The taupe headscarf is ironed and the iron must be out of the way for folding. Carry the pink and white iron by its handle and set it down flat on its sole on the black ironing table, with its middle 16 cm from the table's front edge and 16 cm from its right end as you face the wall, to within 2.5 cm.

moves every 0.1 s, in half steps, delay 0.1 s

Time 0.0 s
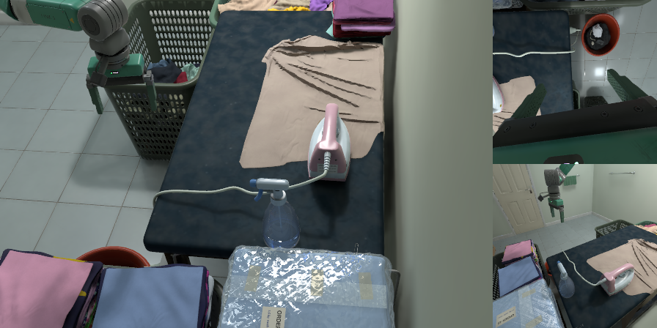C547 R413702483496600496400496497110e345646535

hold
R515494503499500498500
R538486507498502496496
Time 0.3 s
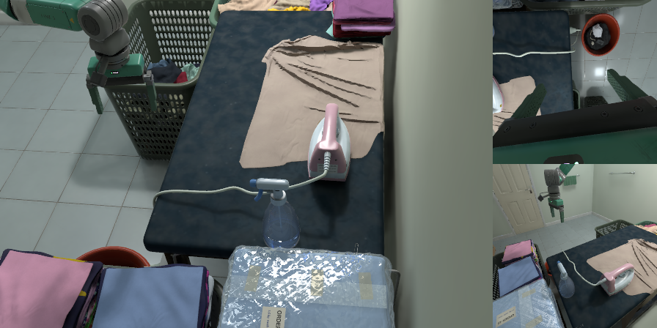C547 R413702483496600495400496497110e345646535

R568476513498504492500
R591468517497506490497
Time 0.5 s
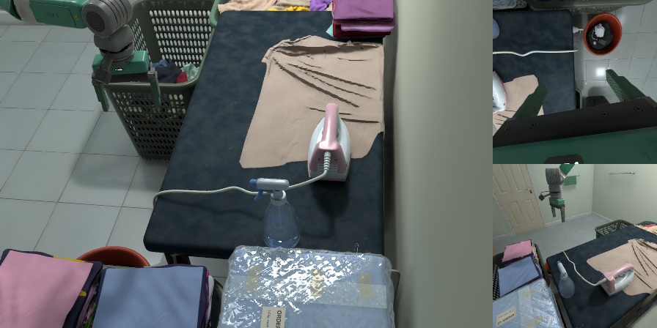C547 R418700484497600495400497498106e346646534

R604466521496506488500
R612468522495506487500e563506482
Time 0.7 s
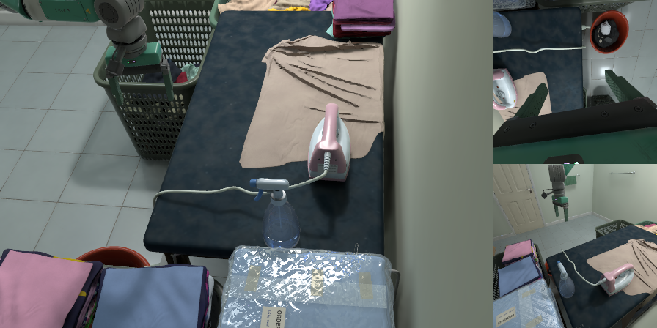C547 R427697486501600494400501500103e350646532

R612472524497508486500e567506485
R612476524498508488495e568502484
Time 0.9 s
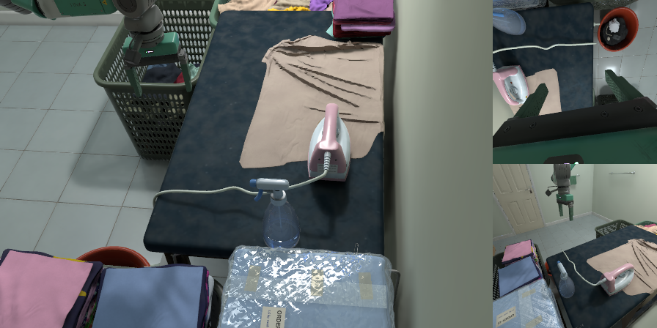C547 R438694488505600492400505502103e356646530

R613478521496506488500e570496483
R613480521495506487500e571496485
